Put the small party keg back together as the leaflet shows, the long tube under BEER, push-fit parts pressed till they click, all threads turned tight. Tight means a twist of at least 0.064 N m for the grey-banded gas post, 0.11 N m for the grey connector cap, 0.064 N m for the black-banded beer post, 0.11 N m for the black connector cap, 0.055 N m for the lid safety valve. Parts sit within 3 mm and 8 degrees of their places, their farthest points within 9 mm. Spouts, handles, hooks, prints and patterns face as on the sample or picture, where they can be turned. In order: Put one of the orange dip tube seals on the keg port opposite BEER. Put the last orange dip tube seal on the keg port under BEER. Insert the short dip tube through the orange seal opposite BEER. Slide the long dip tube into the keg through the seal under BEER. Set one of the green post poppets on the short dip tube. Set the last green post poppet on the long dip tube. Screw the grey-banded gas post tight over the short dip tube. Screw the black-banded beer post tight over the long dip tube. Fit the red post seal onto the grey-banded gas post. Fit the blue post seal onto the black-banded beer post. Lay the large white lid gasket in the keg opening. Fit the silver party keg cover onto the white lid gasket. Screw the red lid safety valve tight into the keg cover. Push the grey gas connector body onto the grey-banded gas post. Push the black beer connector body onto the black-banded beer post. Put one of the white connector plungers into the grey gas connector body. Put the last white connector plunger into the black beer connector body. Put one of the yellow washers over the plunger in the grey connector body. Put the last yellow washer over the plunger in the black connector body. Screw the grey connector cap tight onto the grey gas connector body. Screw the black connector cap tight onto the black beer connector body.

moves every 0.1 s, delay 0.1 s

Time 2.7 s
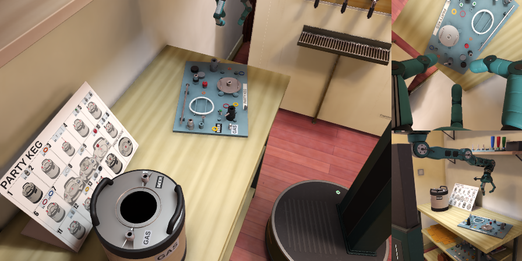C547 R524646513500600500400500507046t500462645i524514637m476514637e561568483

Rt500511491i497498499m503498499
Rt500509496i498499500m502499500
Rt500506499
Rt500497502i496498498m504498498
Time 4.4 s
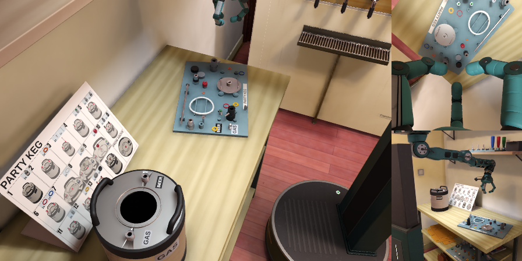C547 R521648514494600496400494496033t500475636i521512636m479512636e562573483

R486508503496480509500e506521499
R486507503497477510500e506528498
R488507503498475510500e507532497
R491505503499472509500e510532497
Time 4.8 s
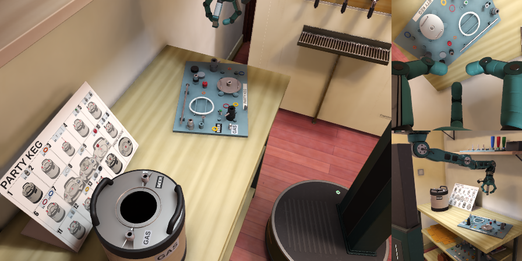C547 R515651515484598488407481468033t500475636i521512636m479512636e565583483

R496505503500470508500
R500504503501469507500
R506503503503468505500
R510501504505468504500
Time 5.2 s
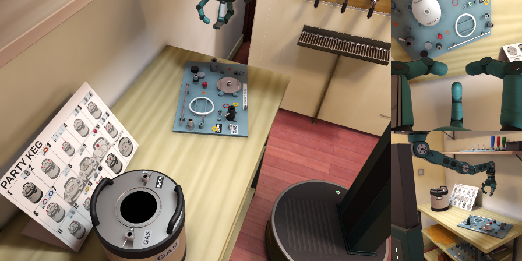C547 R514652516480596480431472433033t500475636i521512636m479512636e570596481

R514501505506469502500
R517500505507470500500
R519498505509472499500
R521497506510474498500
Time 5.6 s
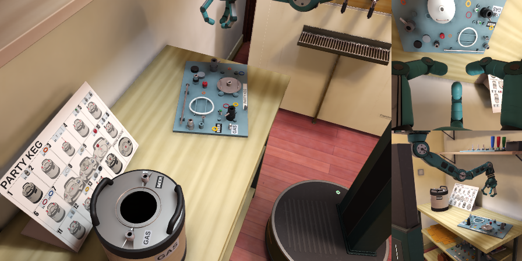C547 R520653518487597481467478408033t500475636i521512636m479512636e577608477

R522496507509477497500
R521496507509480496500
R519495506509483496500
R516496504507486496500
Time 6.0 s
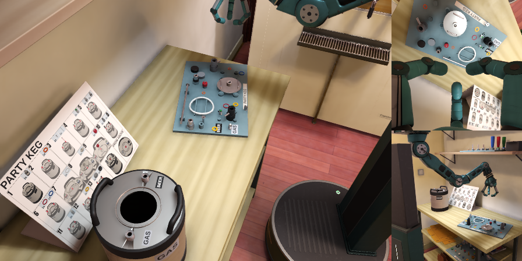C547 R529651521495600492496492400033t500475636i521512636m479512636e583616474

R513496504506490497500
R509497503504493498500
R505498502502496499500
hold
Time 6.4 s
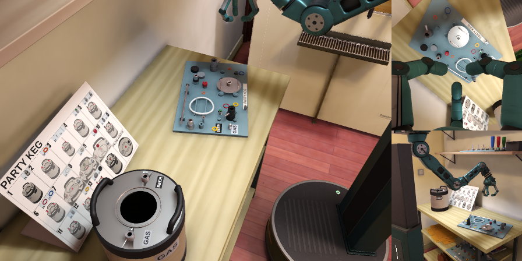C547 R534650523500600499510499401033t500475636i521512636m479512636e586619473

hold
hold
B500500501
B500500506
B500500516
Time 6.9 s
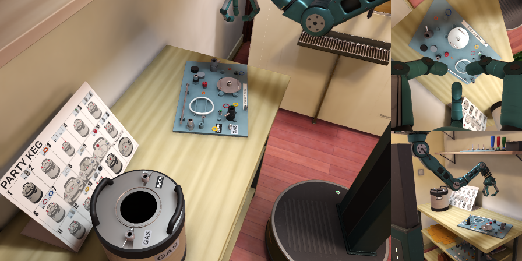C547 R534650523500600499511500401033t500475636i521512636m479512636e586619473

B500500528
R500500498 B500500539
B500500548
R499500498 B500500557
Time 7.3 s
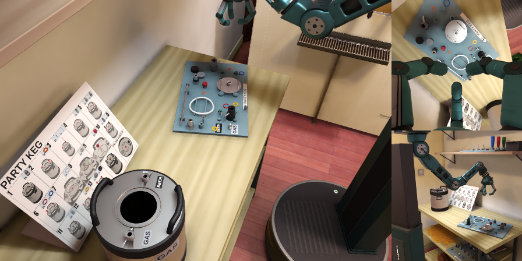C547 R527650512500600499519499402033t500475636i521512636m479512636e583619465

B500500565
B500500572
R500500499 B500500577
R500500499501500500500 B500500581
